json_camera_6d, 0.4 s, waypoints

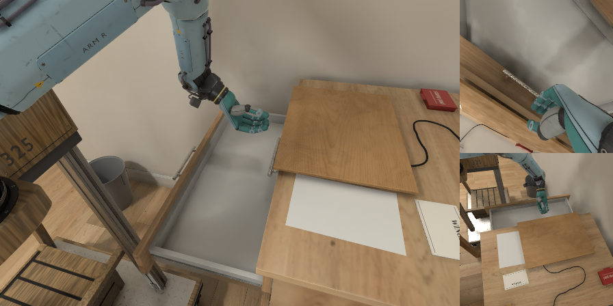R 98 -92 778, 96 16 -23, 3 76 65, 20, tips 15 29 124, 21 65 125, 4 65 125, -12 65 121, -27 67 109. Camera 1290, -3 -76 -65
{"arm": {"position": [0.098, -0.092, 0.778], "rotation": [-0.283, 0.627, -0.726, 0.030, 0.762, 0.647], "gripper": 0.020, "thumb": [0.015, 0.029, 0.124], "index": [0.021, 0.065, 0.125], "middle": [0.004, 0.065, 0.125], "ring": [-0.012, 0.065, 0.121], "little": [-0.027, 0.067, 0.109]}}

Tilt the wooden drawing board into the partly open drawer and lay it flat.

{"arm": {"position": [0.111, -0.090, 0.774], "rotation": [-0.279, 0.627, -0.727, 0.029, 0.762, 0.646], "gripper": 0.022, "thumb": [0.015, 0.029, 0.124], "index": [0.021, 0.065, 0.125], "middle": [0.004, 0.065, 0.125], "ring": [-0.012, 0.065, 0.121], "little": [-0.027, 0.067, 0.109]}}
